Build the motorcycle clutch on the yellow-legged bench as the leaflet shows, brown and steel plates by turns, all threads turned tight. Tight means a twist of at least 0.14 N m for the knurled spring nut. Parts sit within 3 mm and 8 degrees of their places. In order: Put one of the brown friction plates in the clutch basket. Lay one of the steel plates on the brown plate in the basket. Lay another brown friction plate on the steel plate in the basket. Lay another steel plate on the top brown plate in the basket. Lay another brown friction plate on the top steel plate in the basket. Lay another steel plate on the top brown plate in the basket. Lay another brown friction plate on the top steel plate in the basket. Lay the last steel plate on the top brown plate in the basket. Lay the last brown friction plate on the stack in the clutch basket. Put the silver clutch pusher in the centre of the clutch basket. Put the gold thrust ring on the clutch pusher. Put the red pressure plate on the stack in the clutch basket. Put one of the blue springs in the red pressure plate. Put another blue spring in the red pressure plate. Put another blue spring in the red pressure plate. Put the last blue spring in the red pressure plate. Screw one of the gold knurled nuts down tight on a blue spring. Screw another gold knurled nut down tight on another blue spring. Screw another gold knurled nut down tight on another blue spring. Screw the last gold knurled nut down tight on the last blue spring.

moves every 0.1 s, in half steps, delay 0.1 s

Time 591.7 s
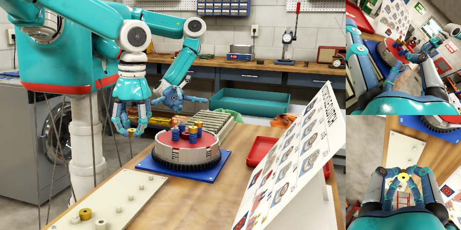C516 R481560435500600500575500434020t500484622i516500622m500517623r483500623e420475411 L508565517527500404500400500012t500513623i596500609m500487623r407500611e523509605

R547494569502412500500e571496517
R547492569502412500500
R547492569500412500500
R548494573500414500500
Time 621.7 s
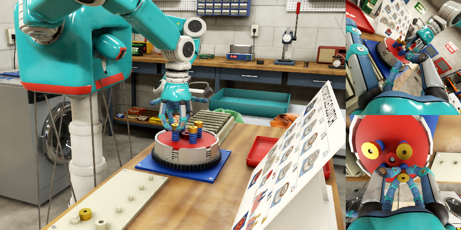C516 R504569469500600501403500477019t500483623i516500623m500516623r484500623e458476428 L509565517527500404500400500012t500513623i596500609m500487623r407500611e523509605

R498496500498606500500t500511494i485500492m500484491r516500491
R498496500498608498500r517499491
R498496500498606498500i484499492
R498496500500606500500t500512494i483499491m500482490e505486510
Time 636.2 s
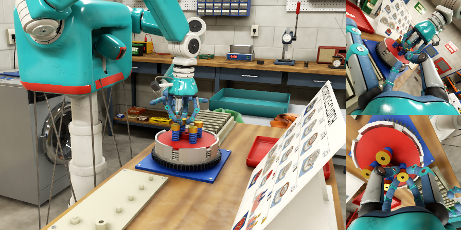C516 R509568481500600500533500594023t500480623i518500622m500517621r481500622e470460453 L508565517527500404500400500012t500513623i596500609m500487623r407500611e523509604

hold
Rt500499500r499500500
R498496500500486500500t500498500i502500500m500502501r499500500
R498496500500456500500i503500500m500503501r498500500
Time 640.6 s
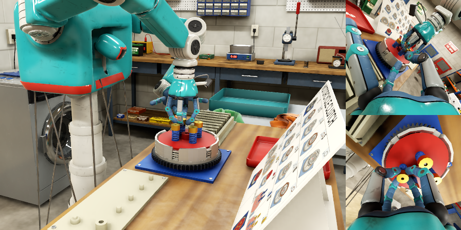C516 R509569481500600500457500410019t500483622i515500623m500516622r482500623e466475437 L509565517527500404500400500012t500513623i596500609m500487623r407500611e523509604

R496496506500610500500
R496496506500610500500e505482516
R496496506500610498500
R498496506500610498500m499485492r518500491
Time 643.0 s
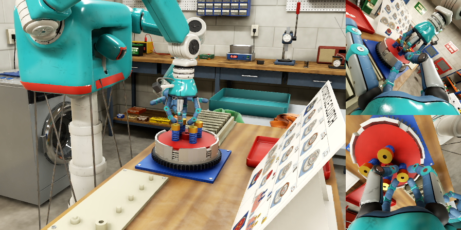C516 R509569481500600499500501600030t500478623i521500623m500521623r476500623e469463449 L508565517527500404500400500012t500513623i596500609m500487623r407500611e523509605

R498498500502390502500t500499500m500502500
R498498500500390500500i502500500
R498496500500390500500
R498496500500390500500
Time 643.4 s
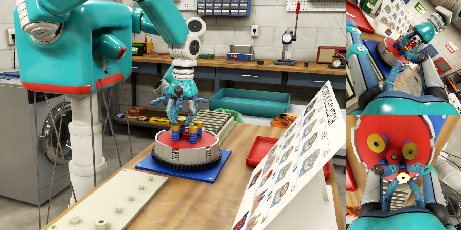C516 R509568481500600500426500567032t500477623i523500623m500523623r476500623e468468443 L508565517527500404500400500012t500513623i596500609m500487623r407500611e523509605

R498498500500390500500
R498498500500390500500
R498498500502390500500e497514488
R498498502502390500500
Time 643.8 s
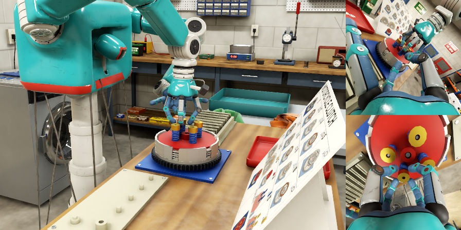C516 R509569481500600500400500491032t500477623i523500623m500523623r476500623e467472440 L508565517527500404500400500012t500513623i596500609m500487623r407500611e523509605

R498496502500390500500
R498496500500390500500
R498498498500392502500
R498498500500390502500e500508496
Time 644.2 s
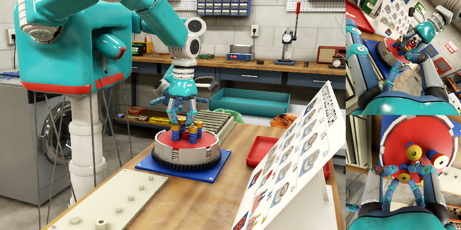C516 R509568481500600500439500420032t500477623i523500623m500523623r476500623e466475437 L508565517527500404500400500012t500513623i596500609m500487623r407500611e523509604

R500498502500390500500
R502498502502390500500m500501501
R500498500502390502500
R498498498500390500500
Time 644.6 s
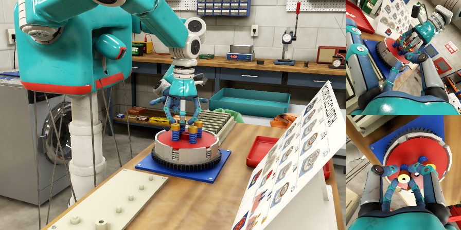C516 R509569481499600500518500402033t500477623i523500623m500523623r476500623e466478436 L508565517527500404500400500012t500513623i596500609m500487623r407500611e523509604

R498498500500390500500e498508494
R498498500500390500500
R498496500502390502500
R498496500502392502500e500506498
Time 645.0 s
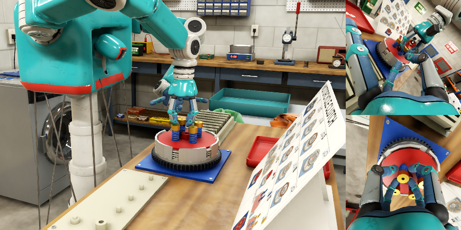C516 R508568481499600500585500447032t500477623i523500623m500522623r477500623e465480434 L508565517527500404500400500012t500513623i596500609m500487623r407500611e523509605

R500498502500390500500
R500500502500400500500t500504500i496500500m500495500r504500500
R498500502500422500500m500495500
R498498500500460500500t500504500i496500500m500495500r504500500
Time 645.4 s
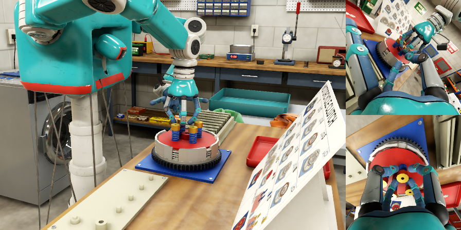C516 R509569481500600500599500517026t500480623i521500623m500520623r479500623e465481434 L509565517527500404500400500012t500513623i596500609m500487623r407500611e523509605

R498496500500508500500t500504500i496500500m500495500r504500500
R498496502500552500500t500504500i496500500m500495500r504500500
R498498500500586500500t500499500i495500500m500499499r502500500e502490506
R498498500500604500500t500499500i495500500r499500500
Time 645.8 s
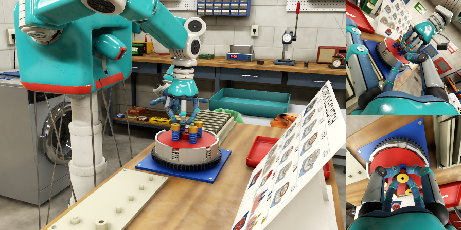C516 R509569481500600500599500485022t500482623i517500623m500517624r481500623e465480434 L508565517527500404500400500012t500513623i596500609m500487623r407500611e523509605

R498496502500610498500t500503499i497500499m500494498r503500499
R498498500500612498500t500508497i491500495m500488495r511500495e502490506
R496498498500610500500t500512495i487500492m500482492r517500492
R496496500500610500500t500511495i485500492m500481491r517500492
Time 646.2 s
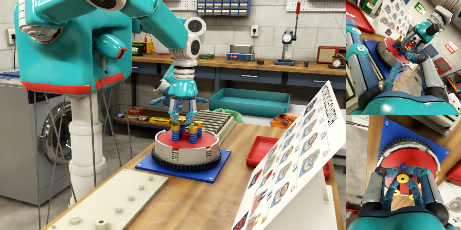C516 R509569481500600500555500417020t500484623i515500623m500517623r482500623e465478435 L508565517527500404500400500012t500513623i596500609m500487623r407500611e523509604

R496496502498610500500i485500491m500481490
R496496502498610500500e505486512
R496496502500610498500
R496496502500610498500i485500492
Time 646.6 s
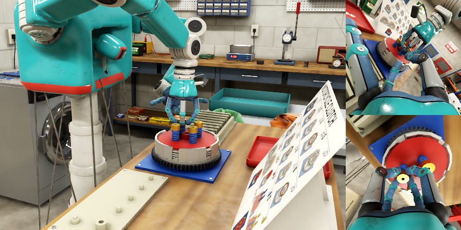C516 R509569481500600500476500403019t500484623i515500622m500516623r483500623e466476437 L508565517527500404500400500012t500513623i596500609m500487623r407500611e523509604

R496496504500610500500
R496496504500610500500e505484514
R496496504500610498500
R496496504500610498500
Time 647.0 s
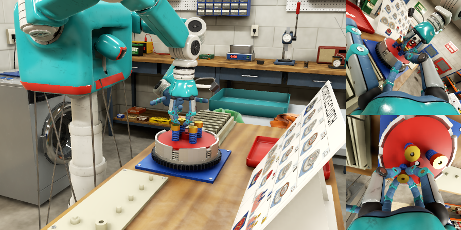C516 R509569481500600500412500453019t500484623i515500622m500516623r483500623e466473439 L508565517527500404500400500012t500513623i596500609m500487623r407500611e523509605

R498496504500610500500
R498496506500610500500e507484517
R498496506500610498500
R498496506500608498500t500511495m501481490r515500493
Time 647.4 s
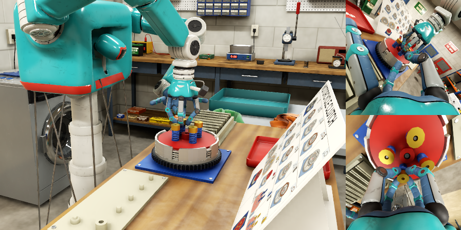C516 R509569481500600500406500534019t500484623i515500622m500516623r483500623e467470441 L508565517527500404500400500012t500513623i596500609m500487623r407500611e523509604

R498496506500610500500t500511494m501481490
R500496506500610500500m502481490e508480523
R500496504500610500500m502481490
R500496504500610498500i485500493m502481490
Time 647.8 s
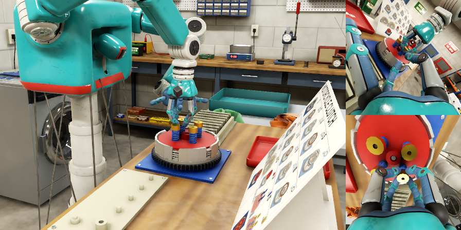C516 R508569481500600500462500592019t500484623i515500622m500516623r483500623e468466445 L508565517527500404500400500012t500513623i596500609m500487623r407500611e523509604

R500496504498610498500m502481490
R500496504498604500500t500506497i492500496m501489495r509500496
R500496504500590500500t500501500i499500500m500499500r501500500
R500496502500566498500t500499500i501500500m500501500r499500500
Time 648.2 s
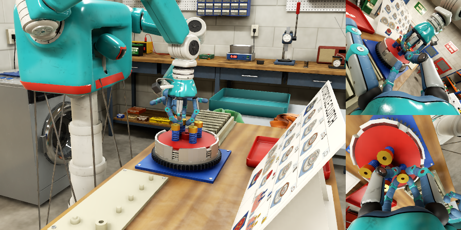C516 R508569481500600500536500593020t500483623i516500623m500516623r482500623e469462450 L508565517527500404500400500012t500513623i596500609m500487623r407500611e523509604

R500498502500532500500t500498500i503500500m500503500r498500500
R500498502t500497499i503500499m500504499r497500499
R500498500500500500500t500496500i505500500m500506500r495500500
Rt500496500i505500500m500505500r495500500
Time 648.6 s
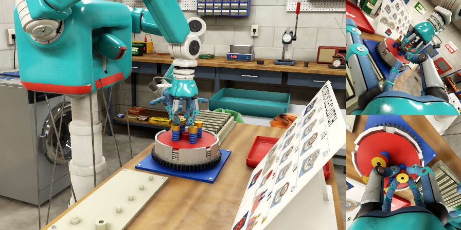C516 R509569481500600500549500587028t500479623i519500623m500520623r481500622e470462451 L508565517527500404500400500012t500513623i596500609m500487623r407500611e523509604

R498496500t500498500r494500501
R500496500500478500500r493500501
R500498500500448500500
R500498500502424500500r493500501
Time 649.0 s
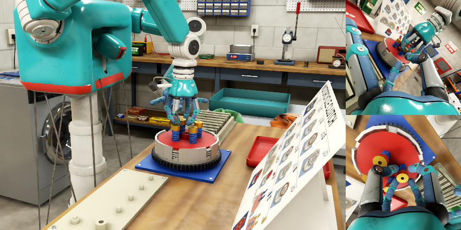C516 R508569481500600500533500595033t500477623i523500623m500523623r479500622e469462450 L508565517527500404500400500012t500513623i596500609m500487623r407500611e523509604

R500500500502406500500r493500502
R500500500500398500500r495500501
R498498500500398500500r502500500
R496496502500398500500r504500500
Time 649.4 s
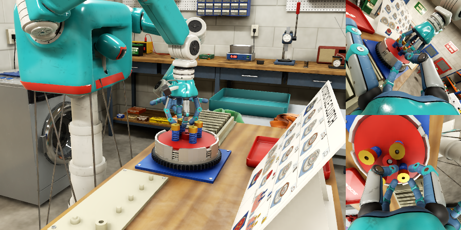C516 R509569481500600500460500592033t500477623i523500623m500523623r473500624e468467445 L508565517527500404500400500012t500513623i596500609m500487623r407500611e523509604

R498496500500398500500
R498498500500398500500e497514488
R498498500500398500500
R498498500500396502500
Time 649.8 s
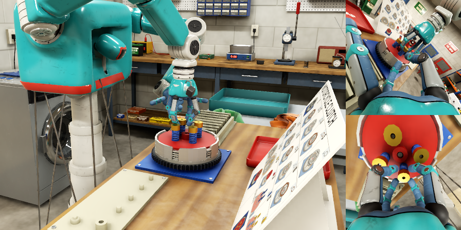C516 R509569481500600500407500538033t500477623i522500622m500523623r476500624e467470442 L508565517527500404500400500012t500513623i596500609m500487623r407500611e523509604

R500498498500398502500i502500501
R500498500502398500500
R498496500502398500500e495510488
R496498500500396500500
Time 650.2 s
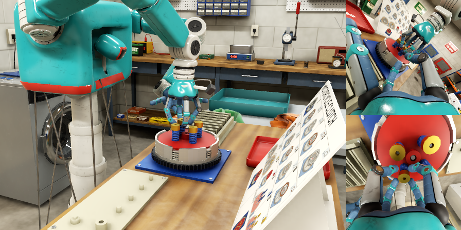C516 R509569481500600500407500462033t500477623i523500623m500523623r477500624e467473439 L508565517527500404500400500012t500513623i596500609m500487623r407500611e523509605

R498498500500396500500
R498498502502398500500
R498498500500398500500e498508494
R502496502500396500500
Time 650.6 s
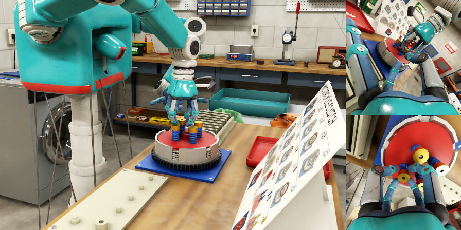C516 R508569481500600500461500408031t500477623i522500623m500521623r477500624e466476437 L508565517527500404500400500012t500513623i596500609m500487623r407500611e523509604

R502500500500398502500
R500500500502398502500
R498496500502396500500e498508494
R498496500502396500500
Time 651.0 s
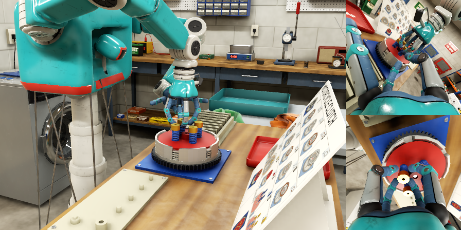C516 R509569481500600500536500407032t500477623i523500623m500523623r477500624e466478435 L508565517527500404500400500012t500513623i596500609m500487623r407500611e523509605

R498498500500398500500
R498498500500398500500
R498496502500396500500e500504498
R500498502502396500500
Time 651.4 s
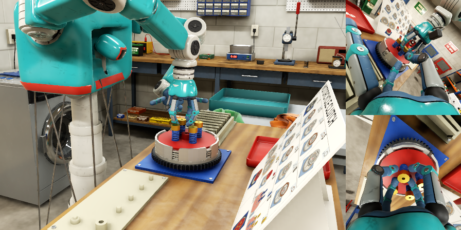C516 R508568481500600500591500459031t500477623i523500623m500522623r478500623e465480434 L508564517527500404500400500012t500513623i596500609m500487623r407500611e523509605

R502500500500398502500t500501500i498500500m500499500r501500500
R500500500500412502500t500504500i495500500m500495500r505500500
R498496502500434500500i494500500e500500500
R496496502500478500500t500504500i494500500m500495500r505500500
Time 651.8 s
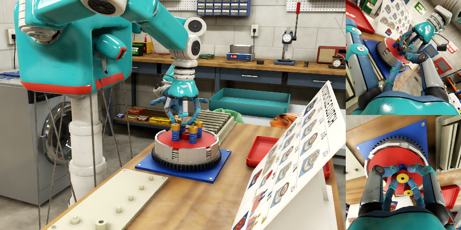C516 R509569481500600500598500522026t500480623i520500623m500519623r481500623e465482434 L508565517527500404500400500012t500513623i596500609m500487623r407500611e523509604

R498498500500524500500t500504500i494500500m500495500r506500500
R498498500500564500500t500504500i494500500m500495500r501500499
R498498500500594498500t500501500i498500499m500498500r503500499
R498498502500608498500t500505497i491500495m500492496r510500495e502488506
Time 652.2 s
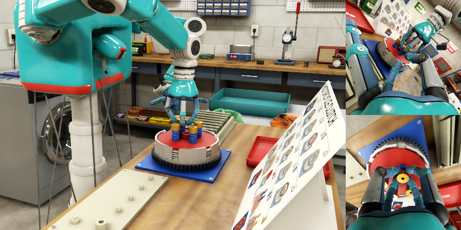C516 R509569481500600500598500481022t500482624i516500624m500517624r481500624e465481434 L508565517527500404500400500012t500513623i596500609m500487623r407500611e523509605

R498498500500610500500t500508496i487500493m500487493r515500493
R498498500500610500500i488500494
R498496502498610500500
R496496502498610500500e503488508
